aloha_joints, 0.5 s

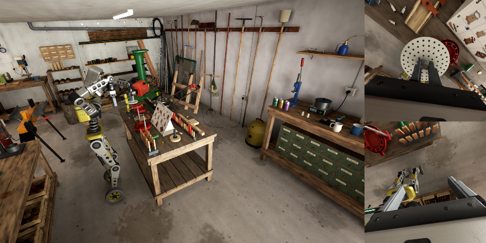R joints 23 137 12 110 147 -105 23, 238 -326 1317, 0 0 -100, 0 -100 0, 110. L joints 122 45 -118 100 -69 83 -100, 450 222 1099, 0 0 -100, 53 -85 0, 16. Torso joints 473. Base. Camera 211 -1862 1878, 34 81 -48, 91 -41 -5
[2.127, 0.794, -2.052, 1.743, -1.205, 1.445, -1.745, 0.15, 0.406, 2.395, 0.203, 1.923, 2.561, -1.825, 0.395, 1.00, 0.473, 0.000, 0.000, 0.000]

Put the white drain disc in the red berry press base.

[2.128, 0.789, -2.050, 1.742, -1.203, 1.447, -1.742, 0.00, 0.412, 2.392, 0.200, 1.924, 2.559, -1.827, 0.395, 1.00, 0.473, 0.000, 0.000, 0.108]
